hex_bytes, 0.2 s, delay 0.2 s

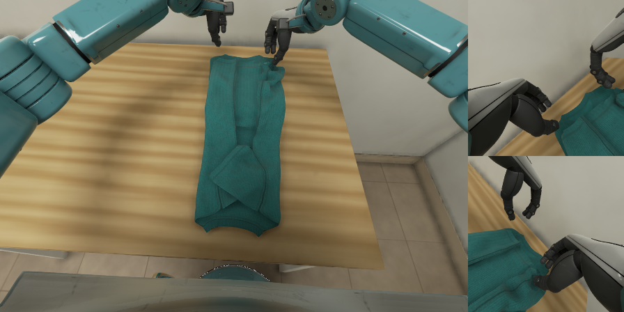R 102 349 516, -16 99 6, -25 -10 96, 27, tips 15 26 124, 21 67 125, 4 68 125. L -38 323 561, 15 97 18, -15 20 -97, 30, tips 15 -24 125, 21 -69 125, 4 -69 125. Base. Camera 1267, 0 86 51, 100 0 0

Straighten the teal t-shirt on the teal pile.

8067D787484881A7BBB90800800800800800800800800800800800800800800800AFC800800800800800800800800800800800800
